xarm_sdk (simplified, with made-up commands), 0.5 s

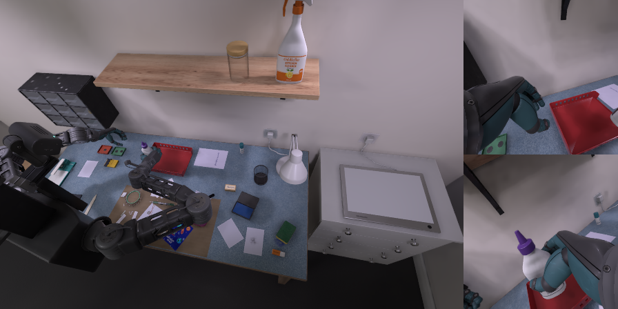R 496 -28 241, 49 76 -43, 84 -54 0, 40, tips 15 15 124, 21 68 125, 4 72 125, -12 75 121. L 521 183 222, 9 -47 -88, -99 -14 -3, 29, tips 15 -25 125, 21 -69 125, 4 -69 125, -12 -69 122. Base. Camera 32 -795 1181, 51 28 -82, 36 -93 -10
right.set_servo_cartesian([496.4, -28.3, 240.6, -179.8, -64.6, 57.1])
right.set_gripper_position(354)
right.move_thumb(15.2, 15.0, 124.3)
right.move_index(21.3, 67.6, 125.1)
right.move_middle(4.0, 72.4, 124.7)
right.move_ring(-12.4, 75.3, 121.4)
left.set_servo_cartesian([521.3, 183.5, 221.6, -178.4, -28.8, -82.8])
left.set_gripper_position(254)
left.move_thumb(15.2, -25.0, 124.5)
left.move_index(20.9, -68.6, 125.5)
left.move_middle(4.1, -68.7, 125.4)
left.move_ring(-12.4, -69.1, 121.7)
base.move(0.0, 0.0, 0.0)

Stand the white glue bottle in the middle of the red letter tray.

right.set_servo_cartesian([496.8, -28.7, 198.4, -179.8, -64.7, 57.1])
right.set_gripper_position(222)
right.move_thumb(16.0, 42.4, 118.1)
right.move_index(20.4, 53.5, 120.9)
right.move_middle(3.8, 64.4, 122.6)
right.move_ring(-11.9, 72.3, 121.1)
left.set_servo_cartesian([522.0, 184.2, 179.0, -178.4, -28.8, -82.8])
left.set_gripper_position(252)
left.move_index(20.9, -68.7, 125.5)
left.move_middle(4.1, -68.8, 125.4)
left.move_ring(-12.4, -69.0, 121.7)
base.move(0.1, -0.1, 0.0)
